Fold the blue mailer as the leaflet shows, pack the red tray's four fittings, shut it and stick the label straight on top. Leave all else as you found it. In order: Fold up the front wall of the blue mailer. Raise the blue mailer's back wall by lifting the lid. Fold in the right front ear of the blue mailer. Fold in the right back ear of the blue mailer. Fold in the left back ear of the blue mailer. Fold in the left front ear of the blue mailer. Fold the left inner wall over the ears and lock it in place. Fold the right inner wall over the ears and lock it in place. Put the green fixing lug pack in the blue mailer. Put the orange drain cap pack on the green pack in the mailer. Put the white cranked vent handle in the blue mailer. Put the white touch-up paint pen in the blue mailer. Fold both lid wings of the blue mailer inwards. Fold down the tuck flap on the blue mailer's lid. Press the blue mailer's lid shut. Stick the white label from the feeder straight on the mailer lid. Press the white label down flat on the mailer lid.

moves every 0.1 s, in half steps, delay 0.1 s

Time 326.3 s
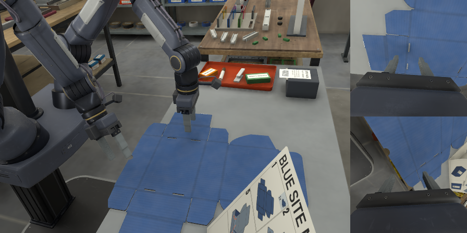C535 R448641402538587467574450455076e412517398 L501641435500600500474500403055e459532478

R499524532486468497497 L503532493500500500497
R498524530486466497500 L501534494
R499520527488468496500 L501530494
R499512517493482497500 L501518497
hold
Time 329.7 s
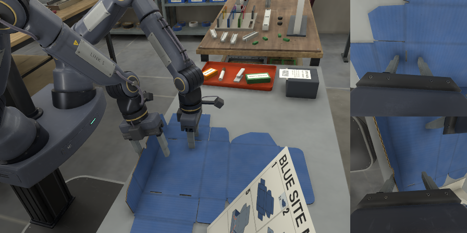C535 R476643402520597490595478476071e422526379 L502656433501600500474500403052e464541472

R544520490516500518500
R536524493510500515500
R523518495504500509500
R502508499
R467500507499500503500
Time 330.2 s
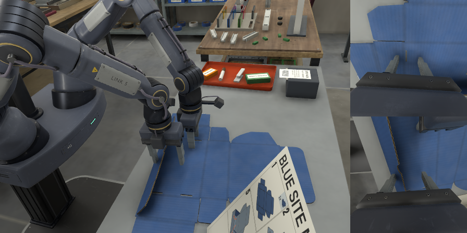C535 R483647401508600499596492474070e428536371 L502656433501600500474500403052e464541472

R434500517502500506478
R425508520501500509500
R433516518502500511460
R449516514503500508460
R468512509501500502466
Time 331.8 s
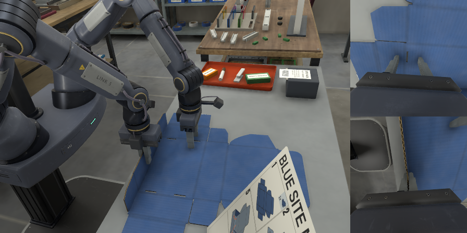C535 R465650406502600500597498475002e425532373 L502656433499600499474499403052e465541475

L544440524465494509500
L543456529464494511500
L545466535464494511500
L545468535464496511500
L545470535464496511500
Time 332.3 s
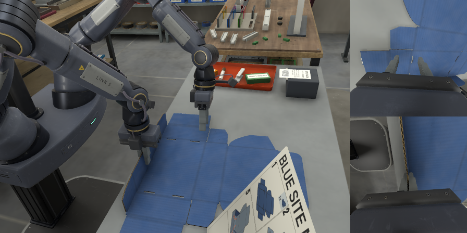C535 R465650405501600501597499475002e425532372 L513645439492595471481470406052e468542496

L542472535467494512500
L541472533465494513500
R497498499 L535474525464494511500
R497482502501498504500 L532480520464494511500
R495460503503496505500 L525484512464494511500
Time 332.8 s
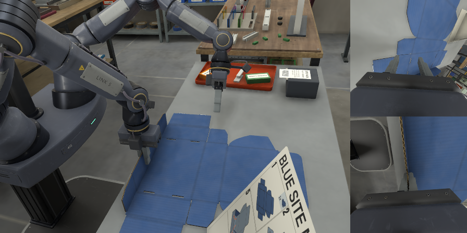C535 R465650405501600501597500475002e425532372 L524637448484580442490441420052e472553513

R483438504509496506500 L518490505464492511500
R467426505514498507500 L512494500466492510500
R458418506518498510500 L509496496466492510500
R457416507521498510500 L508496495466492510500
R458420506520498509500 L508496495467492512500
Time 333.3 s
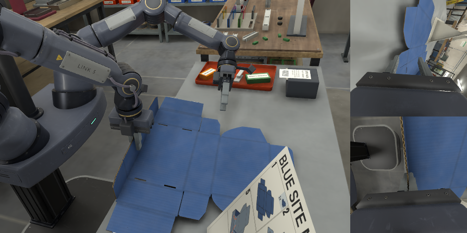C535 R458631407494599512597509478002e410524363 L530635449481553417503416446052e475571523

R460424505518500510500 L509496496466492510500
R473452503512500507500 L509496496466492510500
L507496493467494512497
L499502472477500508500
L488506453487504506495
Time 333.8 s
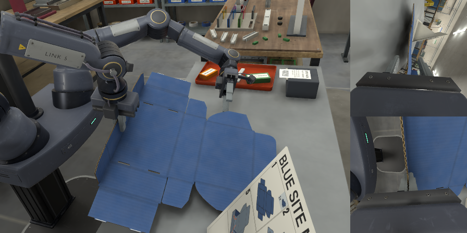C535 R452619408489597522597516480002e401521360 L532634448483523404516405474052e476586525

L480508437495508503500
L478512430497510502460
L476514427498512501460
L478512433499510503467
L485506459
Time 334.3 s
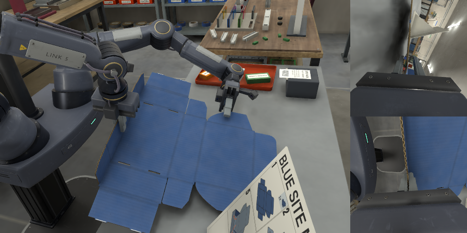C535 R452619408489597522597516480002e401521360 L528637432475518405516404477019e479591516

L493500483500502500500
hold
hold
hold
L497486495496502486500
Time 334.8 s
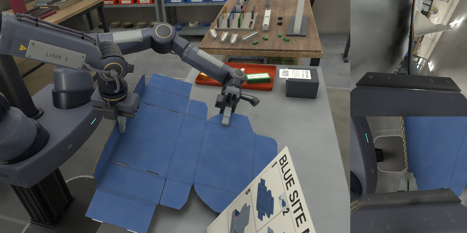C535 R451619408488597522596517479002e401521360 L527638427472518406517404477003e480592512

R502498503 L498474494494504473500
R503500508 L499470496493506467500
R506502513 L501470497491508468500
R508508516501500494500 L504470499490508466500
R510512520500500493500 L506470501490508466500
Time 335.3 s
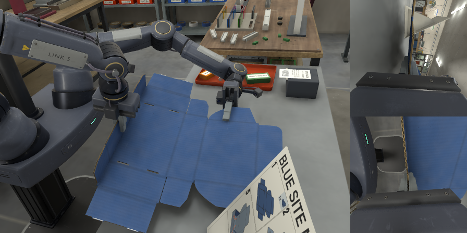C535 R452620409488597521596516478002e403521361 L528632427471519406489402484003e480589513

R511514521498500494500 L502470503490508466500
R511514521498500494500 L501470504489508464500
R516518521497500492500 L501474504487508465500
R518520520496500493500 L499476503487510465500
R520524520496502493500 L498480504486510464500
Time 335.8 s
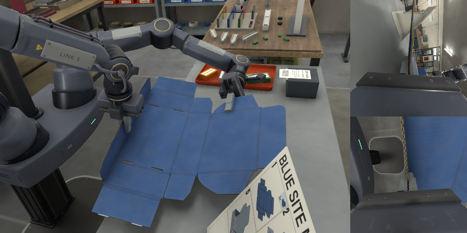C535 R454625414491598518596513475002e409522365 L531625428471518406460409495003e480588513

R522524519495500492500 L494480506484510465500
R523524521495500492500e519506511 L490482511484510465500e498514511
R525524520493500493500e533512524 L488486510484508465500e495512515
R524526518493500493500 L484488513484508465500
R522524519493500493500 L484488515484508465500
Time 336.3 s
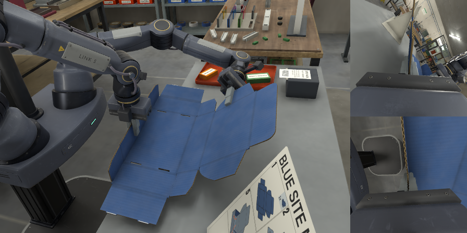C535 R459633419495599512596508472002e417525371 L530621432470514405433426510003e479590517

R522526519493500493500 L482490516485508467500
R522526519493498493500 L480492518485508467500
R521528517493498493500 L480498520485506467500
R523526516491498494500 L478500521484506468500
R523526516492498495500 L476502523484506468500
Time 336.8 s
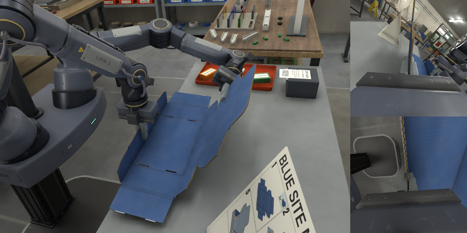C535 R463640423498600507595504470002e423528377 L528620437470509405416450522003e477591522

R523528516492498495500 L475506524485504467500
R521528510492498495500 L474510519485504467500
R519524504492496495500 L473510513486504468500
R514518500 L471508507489502472500
R510512501497496499500 L470506505491502472500
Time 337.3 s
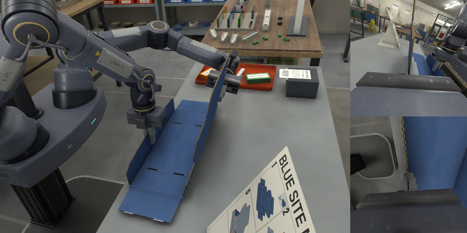C535 R468648425500600501595500469002e430533385 L522622443470504405406483529003e473595531

R509508499 L469506504492502474500
R509508499 L471508503495502477500
R507504500497496499500 L477508501502502484500
L487510499507502493500
L493508497509502496500
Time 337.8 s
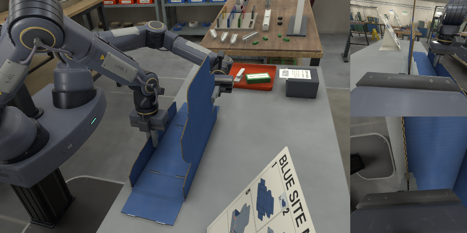C535 R470650425499600501595501468002e432535385 L518624444471504405404500529003e470596536

hold
L494506494
hold
R502498499499496498540
R496498493499500498540
R488496489499506498540
R475482490499518498540
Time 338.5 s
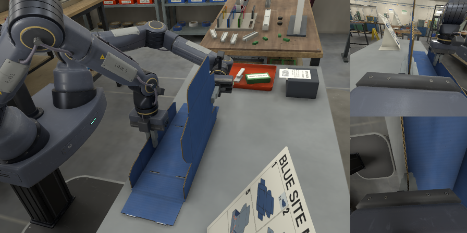C535 R469650424500600501595501468002e431535385 L518624444470505405405500530003e470596536

R464460492499530498536
R461432485498536501500
R463416469498536501500
R451432444500538500500
R436462420500538500460
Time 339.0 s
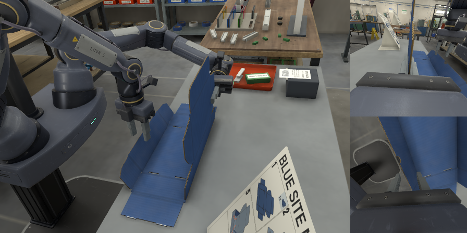C535 R458634417501600500579499439044e415521381 L518624444470506405405500530003e470596536

R425488415501540502460
R425504425500540500460
R439514440500538500500
R455518453500536500461
R478512474498522501500
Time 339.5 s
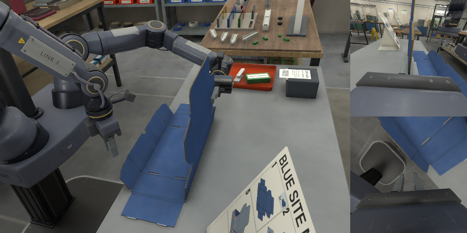C535 R443634400501600500555500416017e401515374 L517624444470506405405500530003e470596536

hold
hold
R498500501500500500500
hold
hold
R499498498
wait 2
R495540484500514500500
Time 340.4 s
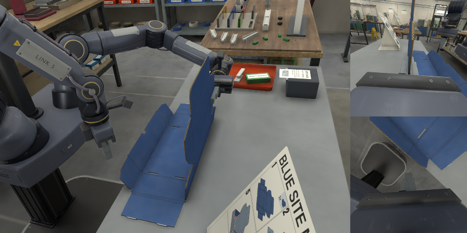C535 R441635398500600500549500413000e400514374 L518624444470506405405500530003e470596536

R496578469500526500500
R518582465500534500500
R547558469502534499500
R563536473500534500500
R569516474500534500500
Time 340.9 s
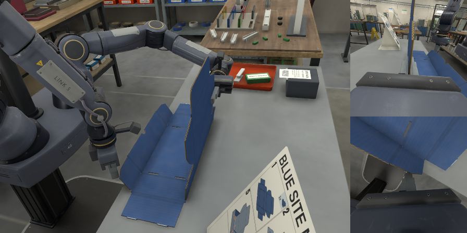C535 R447652390500600500525500403000e417524374 L518624444470506405405500530003e470596536

R570504483499534498500
R569500488499536498500
R564500503500534500500
R563498519500534500500
R555498533499530498500
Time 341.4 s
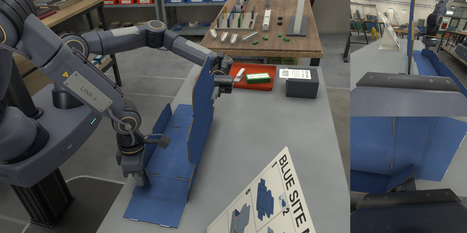C535 R466653388499600500492500400000e425530377 L518624444470506405405500530003e470595536

R547498543499528498500
R532502553500524500500
R515504559502518499500
R501504559502510499500
R490504554500504500500
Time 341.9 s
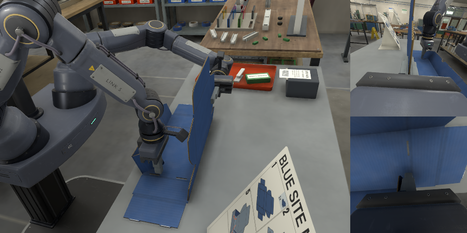C535 R475654401500600500471500404000e430532388 L518624444470506405405500530003e470595536

R480502546
R475500538
R472498530
R472498523
R482500512
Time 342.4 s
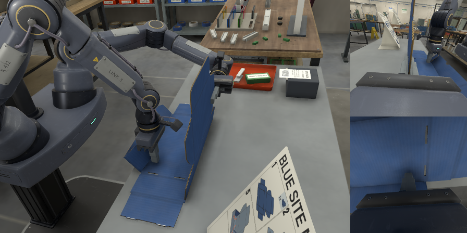C535 R470654412500600500470500405000e429531395 L517624443470507405405500530003e470595536

hold
R496500498500500500500
hold
hold
R522492464500492500500
R543484427500484500500
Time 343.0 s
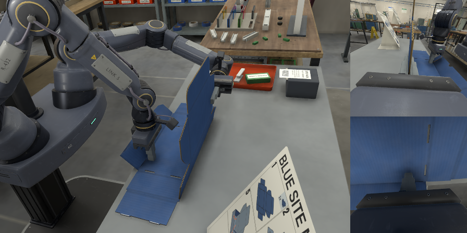C535 R468654413500600500470500405000e429530396 L517624443470507405405500530003e470595536

R532476410503482498500e491504417
R511472411507482496500
R502476422513482491500
R504484437522484486500
R507488448527486482500
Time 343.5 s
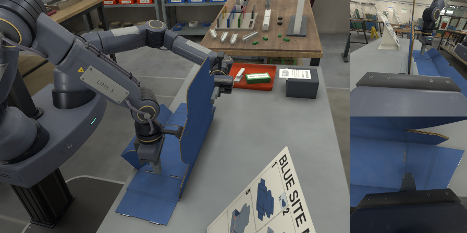C535 R475649391504600507487508401000e422531370 L517624443470507405405500530003e470595536

R509488448528486481500
R511488447530486480500
R515488447530486480500
R520490444530488480500
R528492444529488479500
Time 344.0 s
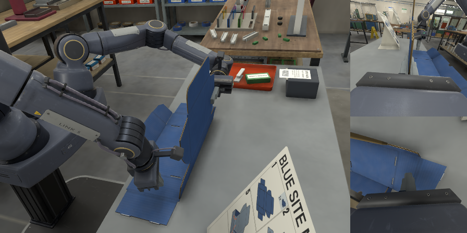C535 R478646378517593532502532405000e412537348 L517624443470507405405500530003e470595536

R542494447527490480500
R555496452526492481500
R568498465522496486500
R578502480518500491500
R566504514513500494500
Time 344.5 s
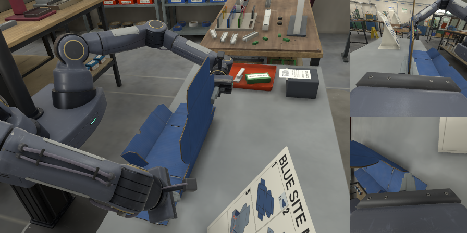C535 R493644364529577556517554417000e410559331 L517624443470507405405500530003e470595536

R539508541
R509508554501502497500
R481506551
R454502540498502497500
R441500531496502493500
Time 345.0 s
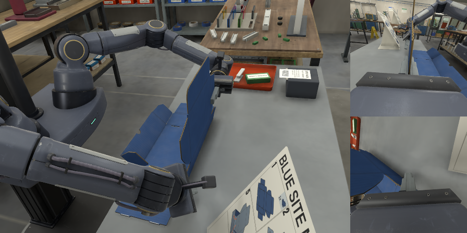C535 R498647375531575559518556419000e412559332 L517624443470507405405500530003e470595536

R441498534492504488500
R452500543489508483500
R467500555482510483500
R478502565477510484500
R494502561471510485500
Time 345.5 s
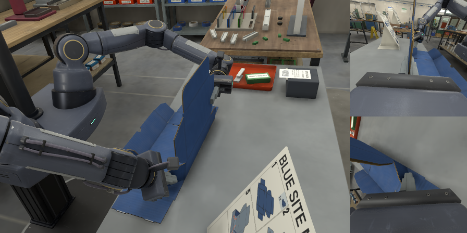C535 R485647386545576547518544412000e408547336 L517624443469507405405500531003e470595536

R503502553468510488500
R515500548467510493500
R522498541467510497500
R531496532468508499500
R539496527468508502500
